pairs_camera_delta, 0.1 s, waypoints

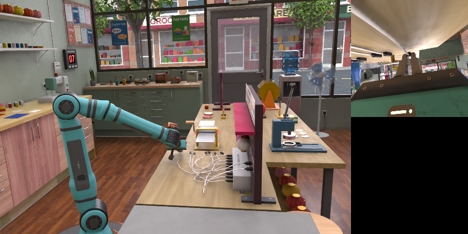R 26 196 1803, 21 37 90, -98 4 21, 10. Camera 611, -4 -98 -22

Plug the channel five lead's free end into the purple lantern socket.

position x=+8 y=-46 z=-45 rotation rx=-1.6 ry=+12.1 rz=-12.1 grip=-10
